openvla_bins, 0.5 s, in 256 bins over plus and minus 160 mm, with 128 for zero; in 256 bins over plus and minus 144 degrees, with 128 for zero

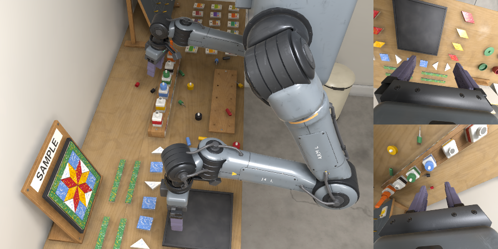R -123 -213 1469, -18 59 79, -48 65 -59, 44. L -19 226 1023, 0 67 74, -11 74 -67, 94. Base. Camera 1119, 0 -67 -74

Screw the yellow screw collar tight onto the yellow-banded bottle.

128 128 128 128 126 125 121 128 128 128 128 128 128 255 128 128 128
